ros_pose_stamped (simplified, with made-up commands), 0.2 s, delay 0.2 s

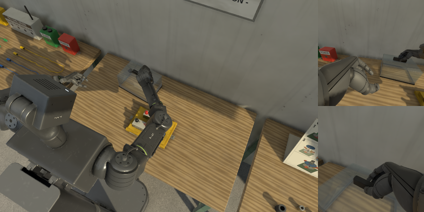R 661 92 141, 6 53 -84, 100 -3 6, 11, tips 13 27 104, 18 51 105, 3 51 105, -11 50 103, -23 48 92. L 418 282 220, 30 -64 -71, -91 -42 0, 16, tips 13 -19 105, 13 -59 106, 5 -37 62, -8 -34 55, -18 -33 50. Base. Camera -30 -397 1187, 45 23 -86, 46 -89 0
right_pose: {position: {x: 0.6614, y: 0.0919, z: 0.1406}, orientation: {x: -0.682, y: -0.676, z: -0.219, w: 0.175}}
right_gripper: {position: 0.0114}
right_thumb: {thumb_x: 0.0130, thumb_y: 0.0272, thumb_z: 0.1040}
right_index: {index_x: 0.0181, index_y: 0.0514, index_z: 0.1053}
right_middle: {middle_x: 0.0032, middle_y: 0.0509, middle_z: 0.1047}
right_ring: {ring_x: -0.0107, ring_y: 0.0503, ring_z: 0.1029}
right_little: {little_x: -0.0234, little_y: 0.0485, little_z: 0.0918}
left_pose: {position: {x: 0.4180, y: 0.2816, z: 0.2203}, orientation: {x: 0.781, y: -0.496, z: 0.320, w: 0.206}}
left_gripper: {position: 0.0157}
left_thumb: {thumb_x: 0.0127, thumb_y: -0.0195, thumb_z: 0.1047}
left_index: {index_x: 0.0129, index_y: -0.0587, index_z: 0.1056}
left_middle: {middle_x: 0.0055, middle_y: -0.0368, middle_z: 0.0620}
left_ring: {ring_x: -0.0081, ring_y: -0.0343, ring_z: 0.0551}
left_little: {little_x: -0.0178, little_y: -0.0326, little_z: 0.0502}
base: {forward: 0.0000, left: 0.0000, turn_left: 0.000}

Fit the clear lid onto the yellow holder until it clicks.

right_pose: {position: {x: 0.6545, y: 0.0854, z: 0.1742}, orientation: {x: -0.677, y: -0.680, z: -0.216, w: 0.179}}
right_gripper: {position: 0.0000}
right_thumb: {thumb_x: 0.0140, thumb_y: 0.0451, thumb_z: 0.0970}
right_index: {index_x: 0.0170, index_y: 0.0395, index_z: 0.1013}
right_middle: {middle_x: 0.0033, middle_y: 0.0461, middle_z: 0.1026}
right_ring: {ring_x: -0.0107, ring_y: 0.0463, ring_z: 0.1019}
right_little: {little_x: -0.0230, little_y: 0.0468, little_z: 0.0918}
left_gripper: {position: 0.0159}
left_thumb: {thumb_x: 0.0127, thumb_y: -0.0196, thumb_z: 0.1047}
left_index: {index_x: 0.0127, index_y: -0.0590, index_z: 0.1059}
left_middle: {middle_x: 0.0055, middle_y: -0.0368, middle_z: 0.0615}
left_ring: {ring_x: -0.0082, ring_y: -0.0344, ring_z: 0.0545}
left_little: {little_x: -0.0172, little_y: -0.0326, little_z: 0.0496}
base: {forward: -0.0001, left: 0.0000, turn_left: 0.000}
